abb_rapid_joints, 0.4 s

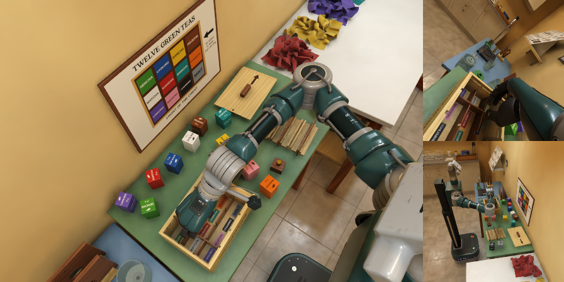R joints 86 37 -89 120 79 -48 -5, 432 77 118, 19 7 -98, 5 100 8, 14, tips 15 32 125, 24 62 126, 7 62 125, -10 40 66, -21 39 59. Torso joints 622. Base. Camera 220 189 887, 36 -39 -85, -82 -57 -9
MoveAbsJ [85.7,37.4,-88.7,120.1,79.2,-48.2,-5.2], vmax, fine, tool0;
g_MoveTo 14.4;
Set_thumb [14.8,32.3,124.8];
Set_index [24.1,61.6,125.6];
Set_middle [6.8,61.6,125.4];
Set_ring [-9.8,40.0,66.0];
Set_little [-21.4,39.3,59.2];
Set_torso [622.3];
Set_base [0.0,0.0,0.0];

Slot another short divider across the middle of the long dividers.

MoveAbsJ [83.2,57.1,-87.2,131.3,72.4,-48.0,8.7], vmax, fine, tool0;
g_MoveTo 14.5;
Set_thumb [14.9,32.1,124.8];
Set_index [24.1,61.7,125.6];
Set_middle [6.8,61.7,125.4];
Set_ring [-9.8,39.8,65.9];
Set_little [-21.2,39.4,59.1];
Set_torso [624.6];
Set_base [-0.1,-0.2,0.0];
